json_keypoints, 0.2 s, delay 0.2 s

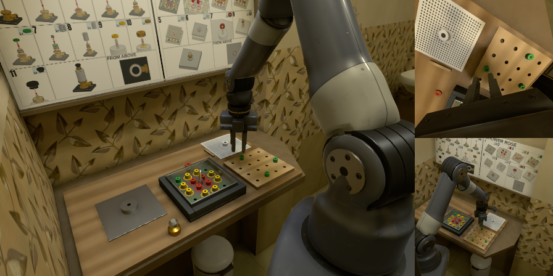R 392 -265 75, 0 1 -100, -95 -32 0, 21. Base. Camera 109 390 492, 46 -75 -47, -87 -50 -5
{"arm": {"points": [392.8, -265.9, 195.2, 411.9, -258.6, 75.1, 372.8, -271.8, 75.2]}, "base": [0.0, 0.0, 0.000]}

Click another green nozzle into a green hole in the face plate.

{"arm": {"points": [386.1, -277.0, 186.8, 404.9, -270.3, 66.7, 365.7, -283.5, 67.0]}, "base": [0.0, -0.1, 0.000]}
